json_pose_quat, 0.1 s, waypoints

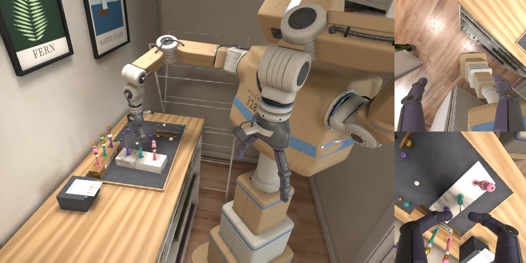R 427 -412 158, 0 0 -100, -4 100 0, 27, tips 0 -22 130, 0 22 130. L 334 237 441, 0 0 -100, 0 -100 0, 126, tips 0 75 146, 0 -74 147. Base. Camera 662 516 806, -42 -72 -54, -87 49 4
{"right": {"position": [0.427, -0.412, 0.158], "rotation": [0.000, -0.021, 1.000, 0.000], "gripper": 0.027, "thumb": [0.000, -0.022, 0.130], "index": [0.000, 0.022, 0.130]}, "left": {"position": [0.334, 0.237, 0.441], "rotation": [0.000, -1.000, 0.000, 0.001], "gripper": 0.126, "thumb": [0.000, 0.075, 0.146], "index": [0.000, -0.074, 0.147]}, "base": [0.000, 0.000, 0.000]}

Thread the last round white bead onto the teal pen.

{"right": {"position": [0.424, -0.416, 0.163]}, "left": {"rotation": [0.000, -1.000, 0.000, 0.000]}, "base": [0.000, 0.000, -0.001]}
